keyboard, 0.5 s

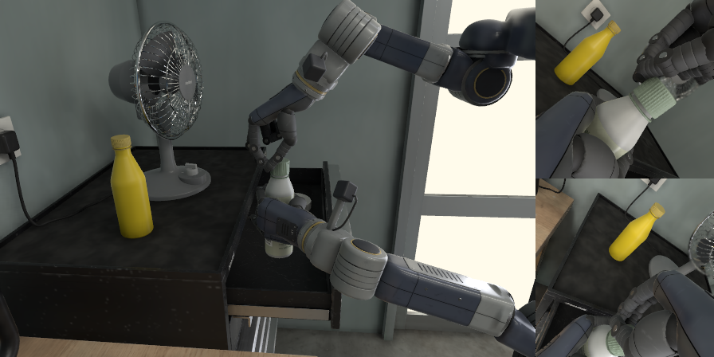R 3 224 599, 0 100 0, -95 0 32, 0, tips 26 48 117, 21 53 123, 5 59 123, -10 43 56, -22 42 51. L 14 299 654, 3 0 100, 99 11 -3, 0, tips 18 -46 113, 21 -55 117, 5 -34 96, -11 -44 108, -41 -93 107. Camera 1351, -1 38 92, 100 3 0

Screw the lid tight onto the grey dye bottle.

R> r6 thumb 0 -17 8 index 2 14 5 middle 1 12 5 ring 0 -1 5 little 0 -1 2 L> thumb -1 -1 1
